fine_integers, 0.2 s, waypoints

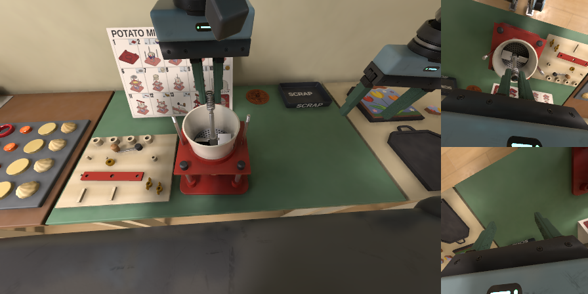R 420 -347 223, 0 -1 -100, 18 98 -1, 81. L 419 0 283, -1 -1 -100, 0 100 -1, 16. Base. Head -4 56. Camera 194 -5 451, 55 -4 -83, -7 -100 0
42017,-34658,22339,-2813,-31270,118,8125,41890,-40,28255,-5,-31350,120,1572,0,0,0,-655,9839

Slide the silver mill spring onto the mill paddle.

42023,-34656,22338,-2811,-31271,118,8125,41798,67,27755,-7,-31345,116,10,0,0,0,-648,9820
